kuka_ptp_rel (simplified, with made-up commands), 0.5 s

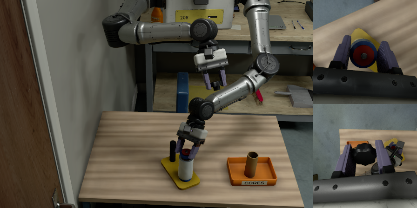R joints 89 20 -78 86 -116 77 -117, 654 -23 1335, 53 20 -82, 10 -98 -17, 38. L joints 58 3 -80 65 -139 52 29, 617 -103 1013, 45 -35 -82, -62 -79 0, 48. Torso joints 550. Base. Camera 1683 -249 2004, -81 3 -58, 4 100 -1

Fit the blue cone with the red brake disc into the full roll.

R: PTP_REL {A1 -0.01, A2 0.01, A3 0.00, A4 0.05, A5 0.00, A6 0.02, A7 0.04}
R: GRIP(31.5)
L: PTP_REL {A1 -0.53, A2 -0.14, A3 -0.16, A4 -0.56, A5 -0.37, A6 -0.77, A7 -0.07}
L: GRIP(64.9)
